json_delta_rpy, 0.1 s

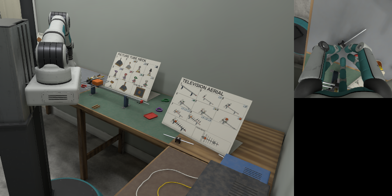R 54 697 82, 0 -1 -100, 96 27 0, 26, tips 0 -23 144, 19 -6 143, 12 17 143, -11 16 143, -19 -6 143. Base. Camera 229 -1012 676, 23 89 -40, 97 -22 7

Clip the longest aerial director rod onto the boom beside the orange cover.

{"arm": {"grip": 0.05, "thumb": {"thumb_x": 0.0, "thumb_y": -1.1, "thumb_z": 0.8}, "index": {"index_x": 1.0, "index_y": -0.1, "index_z": 0.6}, "middle": {"middle_x": 1.0, "middle_y": 1.1, "middle_z": 0.9}, "ring": {"ring_x": -0.7, "ring_y": 1.1, "ring_z": 0.7}, "little": {"little_x": -1.0, "little_y": -0.1, "little_z": 0.6}}}
